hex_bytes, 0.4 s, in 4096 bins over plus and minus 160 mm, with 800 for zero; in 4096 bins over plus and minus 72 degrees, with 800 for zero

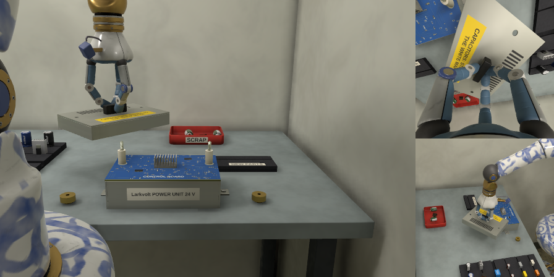R -197 135 746, 0 100 1, -74 0 67, 8, tips 0 -19 146, 7 6 142, -7 6 143. Base. Camera 274, 0 26 96, 100 -2 0

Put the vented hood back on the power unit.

81E37F6E37FF7FAC05FFF80080080081B7F98147E47FB80D800800800
